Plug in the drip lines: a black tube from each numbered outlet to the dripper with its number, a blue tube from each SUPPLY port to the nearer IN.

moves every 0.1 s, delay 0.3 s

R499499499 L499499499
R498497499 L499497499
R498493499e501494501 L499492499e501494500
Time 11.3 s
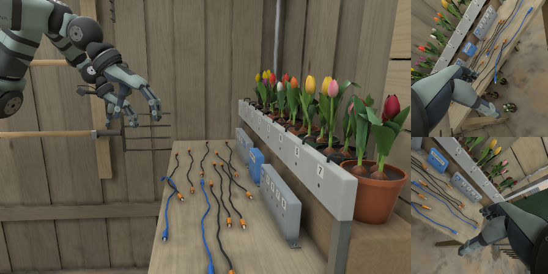C515 R461529414499600500599501486081t513490603i518589604m503590605r489590602e383472375 L425553499499600499401499513081t513510603i518411604m503410605r489410602e385460462

R498485499e501486500 L498485499e502486501
R499478499e501481501 L498478499e501480501
R498474499e500479502 L498473499e499478499
R498473499e500479502 L499472500e498478498
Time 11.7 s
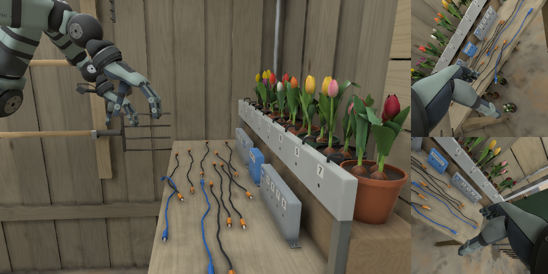C515 R461527414499600500599501486081t513490603i518589604m503590605r489590602e383471375 L425551499499600499401499513081t513510603i518411604m503410605r489410602e385459462

R499476499e500480502 L499476500e500479499
R499479499e501481501 L499479499e502480500
R499480499e501481501 L499480499e502480501
R499480499e501481500 L499480499e502480501
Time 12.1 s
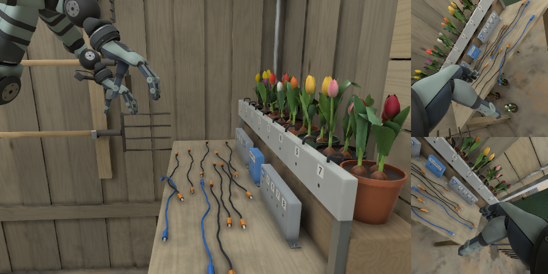C515 R461516414499600500599501486081t513490603i518589604m503590605r489590602e383462376 L425540499499600499401499513081t513510603i518411604m503410605r489410602e384449461

R498479499e501481501 L499479499e502480500
R498478499e501481501 L498478499e502480500
R498479498e501481501 L498479499e502480500
R499480499e501481501 L499479499e502480501
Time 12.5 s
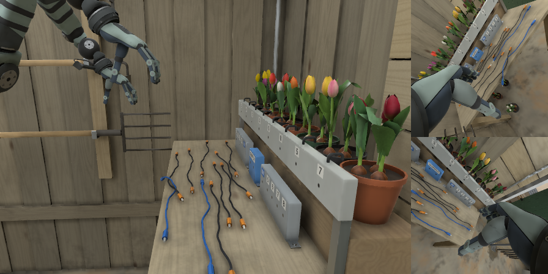C515 R461507414499600500599501487081t513490603i518589604m503590605r489590602e383453376 L425532499499600499401499513081t513510603i518411604m503410605r489410602e384440461

R499482499e502481500 L499482499e504481502
R499488499e503485499 L499488499e505486503
hold
hold
